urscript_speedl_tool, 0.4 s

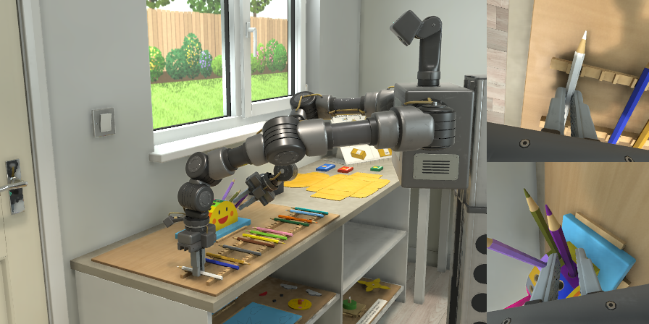R -25 531 1838, -79 59 16, 60 80 0, 22. L -133 583 1368, 0 100 0, 55 0 83, 9. Base. Camera 614, 0 20 98, 100 2 0

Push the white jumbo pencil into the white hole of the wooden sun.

speedl(in_tool([-0.026, 0.019, -0.063, -0.12, -0.01, -0.13]), a=5) # right
rq_move(205) # right
speedl(in_tool([0.012, 0.023, -0.053, -0.10, 0.17, 0.03]), a=5) # left
rq_move(255) # left
set_base([0.000, 0.000, 0.000])
